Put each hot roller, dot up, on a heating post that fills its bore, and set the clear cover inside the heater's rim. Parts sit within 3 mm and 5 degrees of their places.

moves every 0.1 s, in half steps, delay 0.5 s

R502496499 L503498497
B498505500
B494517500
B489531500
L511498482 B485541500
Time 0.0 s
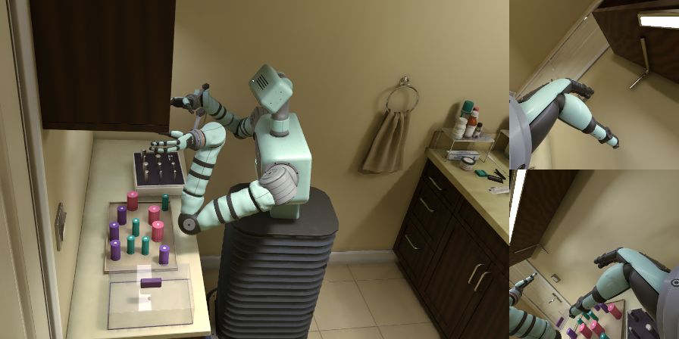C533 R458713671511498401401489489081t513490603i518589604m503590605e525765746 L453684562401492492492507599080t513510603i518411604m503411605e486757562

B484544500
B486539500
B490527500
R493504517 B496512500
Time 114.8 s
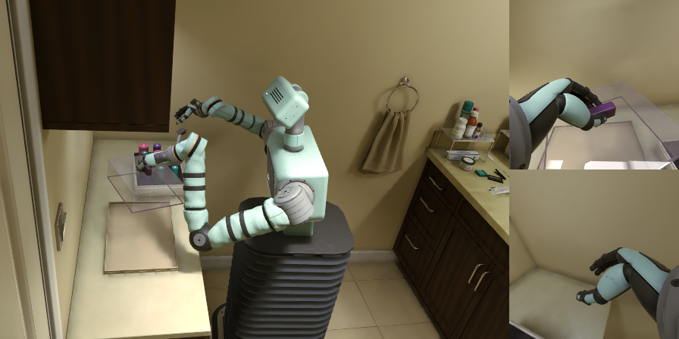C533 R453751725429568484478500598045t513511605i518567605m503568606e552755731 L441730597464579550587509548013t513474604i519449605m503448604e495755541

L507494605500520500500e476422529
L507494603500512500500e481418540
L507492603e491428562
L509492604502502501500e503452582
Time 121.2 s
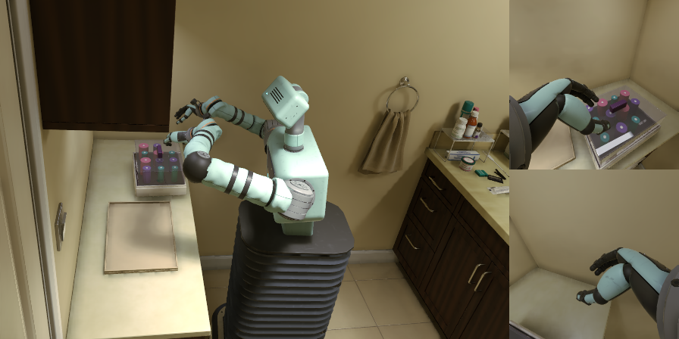C533 R453751725429568484478500598045t513511605i518567605m503568606e552755731 L461735647490575566599500515039t513487604i518435605m504435605e487695547

hold
hold
hold
hold
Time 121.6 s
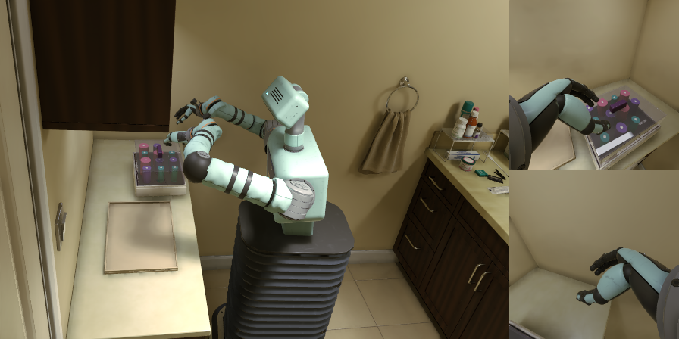C533 R453751725429568484478500598045t513511605i518567605m503568606e552755731 L461735647490575566599500515039t513487604i518435605m504435605e487695547

hold
hold
hold
hold
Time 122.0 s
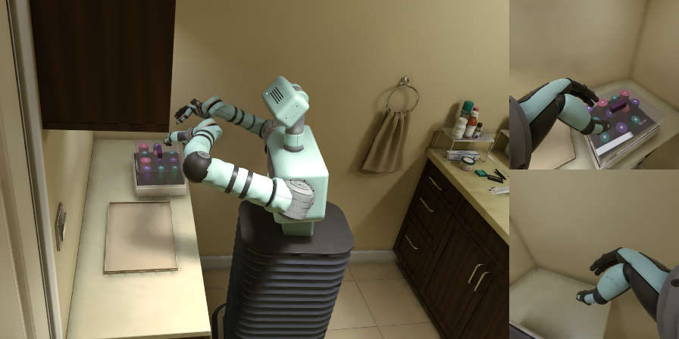C533 R453751725429568484478500598045t513511605i518567605m503568606e552755731 L461735647490575566599500515039t513487604i518435605m504435605e487695547

done
